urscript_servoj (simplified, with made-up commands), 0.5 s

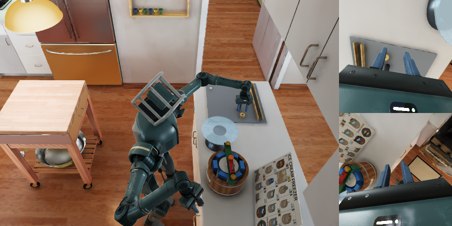R joints 124 81 -84 116 -82 103 -124, 389 -380 349, 42 0 -91, -31 -94 -15, 28. L joints 91 72 -83 80 92 -93 -66, 477 486 168, 8 -7 -99, -96 -28 -6, 44. Torso joints 470. Base. Camera 442 -892 1507, -24 64 -73, 94 35 0
right: servoj([2.1672, 1.4197, -1.4700, 2.0178, -1.4353, 1.7936, -2.1725])
right: rq_move(191)
left: servoj([1.5841, 1.2625, -1.4469, 1.3942, 1.6054, -1.6165, -1.1535])
left: rq_move(153)
set_torso([0.470])
set_base([0.000, 0.000, 0.0000])

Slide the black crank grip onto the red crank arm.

right: servoj([2.1945, 1.4152, -1.4928, 2.0123, -1.4306, 1.7961, -2.1731])
left: servoj([1.5137, 1.3051, -1.4738, 1.0694, 1.6430, -1.5184, -1.0764])
set_torso([0.467])
set_base([0.000, 0.000, -0.0001])
